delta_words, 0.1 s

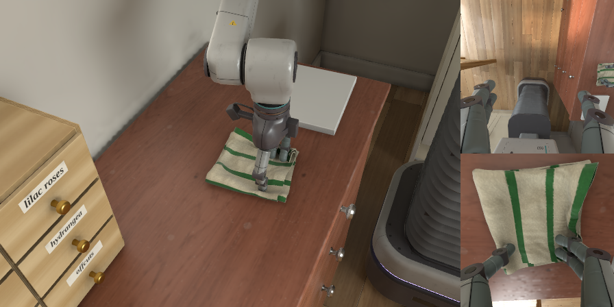R 50 614 566, 2 100 4, 40 -4 91, 63, tips 0 -44 145, 12 36 147, -12 36 146. L 399 276 345, 0 100 0, -89 0 45, 126, tips 0 75 145, 12 -74 147, -12 -74 147. Camera 634, -3 71 70, 100 4 0

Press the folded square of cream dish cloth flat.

R right 1 down 2 away 4 tipaway 0 open 11t500493500i500506500m500506500 L right 0 tipaway 0
